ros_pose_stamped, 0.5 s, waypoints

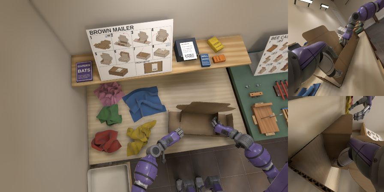R 527 -102 28, 77 -12 -63, 15 99 1, 0, tips 15 39 124, 21 53 125, 4 53 125, -13 52 122. L 463 189 74, 29 -43 -85, -35 78 -52, 50, tips 15 -14 124, 21 -79 125, 4 -80 125, -12 -80 122. Base. Camera 376 407 1216, 32 -3 -95, -13 -99 -1
right_pose: {position: {x: 0.5267, y: -0.1023, z: 0.0282}, orientation: {x: 0.071, y: 0.899, z: -0.031, w: 0.431}}
right_gripper: {position: 0.0000}
right_thumb: {thumb_x: 0.0146, thumb_y: 0.0393, thumb_z: 0.1242}
right_index: {index_x: 0.0210, index_y: 0.0526, index_z: 0.1254}
right_middle: {middle_x: 0.0040, middle_y: 0.0533, middle_z: 0.1253}
right_ring: {ring_x: -0.0130, ring_y: 0.0518, ring_z: 0.1220}
left_pose: {position: {x: 0.4630, y: 0.1886, z: 0.0739}, orientation: {x: -0.211, y: 0.939, z: -0.253, w: 0.096}}
left_gripper: {position: 0.0501}
left_thumb: {thumb_x: 0.0148, thumb_y: -0.0142, thumb_z: 0.1241}
left_index: {index_x: 0.0209, index_y: -0.0791, index_z: 0.1251}
left_middle: {middle_x: 0.0040, middle_y: -0.0796, middle_z: 0.1252}
left_ring: {ring_x: -0.0121, ring_y: -0.0800, ring_z: 0.1215}
base: {forward: 0.0000, left: 0.0000, turn_left: 0.000}

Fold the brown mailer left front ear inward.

right_pose: {position: {x: 0.5267, y: -0.1036, z: 0.0199}, orientation: {x: 0.070, y: 0.899, z: -0.034, w: 0.432}}
right_thumb: {thumb_x: 0.0201, thumb_y: 0.0514, thumb_z: 0.1202}
right_index: {index_x: 0.0203, index_y: 0.0449, index_z: 0.1226}
right_middle: {middle_x: 0.0042, middle_y: 0.0515, middle_z: 0.1243}
right_ring: {ring_x: -0.0120, ring_y: 0.0486, ring_z: 0.1208}
left_pose: {position: {x: 0.5071, y: 0.1802, z: 0.0678}, orientation: {x: -0.212, y: 0.940, z: -0.251, w: 0.096}}
left_gripper: {position: 0.0499}
left_thumb: {thumb_x: 0.0148, thumb_y: -0.0141, thumb_z: 0.1241}
left_index: {index_x: 0.0209, index_y: -0.0792, index_z: 0.1251}
left_ring: {ring_x: -0.0121, ring_y: -0.0802, ring_z: 0.1216}
